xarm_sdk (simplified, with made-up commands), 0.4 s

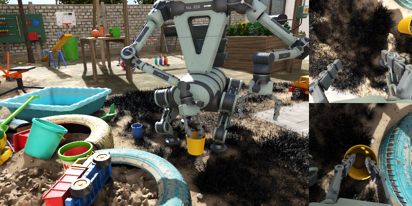R 454 73 193, 31 31 -90, 72 -70 0, 47. L 406 320 301, 0 0 -100, 0 -100 0, 116. Camera 1392 289 659, -87 -39 -29, -39 92 -4
right.set_servo_cartesian([453.6, 72.5, 192.8, 180.0, -26.0, 45.7])
right.set_gripper_position(343)
left.set_servo_cartesian([405.8, 319.7, 300.8, 180.0, 0.0, 0.0])
left.set_gripper_position(850)

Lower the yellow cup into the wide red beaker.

right.set_servo_cartesian([483.2, 21.7, 267.7, 179.9, -26.0, 37.2])
left.set_servo_cartesian([405.7, 319.7, 300.7, 180.0, 0.0, 0.0])
